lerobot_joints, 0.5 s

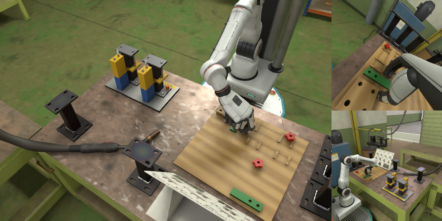R joints -1 10 109 21 76 -127, 526 142 30, 0 0 -100, 7 100 0, 59, tips 21 23 177, 34 103 178, 9 102 178, -14 57 94, -31 55 85. Torso joints 172. Base. Camera 1283 312 981, -53 -39 -76, -55 84 -5
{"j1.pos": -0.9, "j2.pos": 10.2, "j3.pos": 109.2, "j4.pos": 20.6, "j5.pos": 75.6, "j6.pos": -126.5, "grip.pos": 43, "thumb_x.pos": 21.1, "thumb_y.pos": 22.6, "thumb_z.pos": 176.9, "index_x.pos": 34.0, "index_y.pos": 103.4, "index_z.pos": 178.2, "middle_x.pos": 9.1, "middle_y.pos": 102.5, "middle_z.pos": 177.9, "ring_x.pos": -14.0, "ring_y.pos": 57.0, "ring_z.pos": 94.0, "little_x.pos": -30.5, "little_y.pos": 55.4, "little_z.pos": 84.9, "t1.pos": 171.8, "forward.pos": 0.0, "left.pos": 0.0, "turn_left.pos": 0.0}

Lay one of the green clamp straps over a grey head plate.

{"j1.pos": -0.9, "j2.pos": 10.2, "j3.pos": 109.5, "j4.pos": 21.0, "j5.pos": 75.2, "j6.pos": -126.8, "grip.pos": 20, "thumb_x.pos": 20.9, "thumb_y.pos": 42.1, "thumb_z.pos": 176.5, "index_x.pos": 34.0, "index_y.pos": 89.2, "index_z.pos": 178.3, "middle_x.pos": 9.0, "middle_y.pos": 89.9, "middle_z.pos": 177.9, "ring_x.pos": -14.1, "ring_y.pos": 57.1, "ring_z.pos": 94.4, "little_x.pos": -30.3, "little_y.pos": 55.4, "little_z.pos": 84.4, "t1.pos": 171.5, "forward.pos": 0.0, "left.pos": -0.1, "turn_left.pos": 0.0}
